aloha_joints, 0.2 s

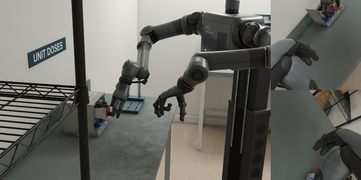R joints 51 60 -79 108 35 -36 23, 583 -117 128, 22 -16 -96, 59 81 0, 72, tips 17 2 124, 28 91 125, 6 91 125, -13 40 67. L joints 26 89 -33 117 102 -48 -26, 522 290 251, 0 1 -100, -58 81 1, 72, tips 17 -2 124, 28 -91 125, 6 -91 124, -13 -40 66. Torso joints 824. Base. Camera 1152 1401 771, -38 -87 -31, -92 40 0
[0.460, 1.550, -0.577, 2.045, 1.774, -0.844, -0.450, 0.75, 0.017, -0.002, 0.124, 0.028, -0.091, 0.125, 0.006, -0.091, 0.124, -0.013, -0.040, 0.066, 0.887, 1.040, -1.375, 1.879, 0.614, -0.631, 0.404, 0.75, 0.017, 0.002, 0.124, 0.028, 0.091, 0.125, 0.006, 0.091, 0.125, -0.013, 0.040, 0.067, 0.824, 0.000, 0.000, 0.000]

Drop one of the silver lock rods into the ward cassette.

[0.459, 1.551, -0.577, 2.047, 1.774, -0.843, -0.449, 0.75, 0.017, -0.002, 0.124, 0.028, -0.091, 0.125, 0.006, -0.091, 0.124, -0.013, -0.040, 0.066, 0.841, 1.096, -1.370, 1.917, 0.583, -0.600, 0.407, 0.75, 0.017, 0.002, 0.124, 0.028, 0.091, 0.125, 0.006, 0.091, 0.125, -0.013, 0.040, 0.067, 0.824, 0.000, 0.000, 0.000]
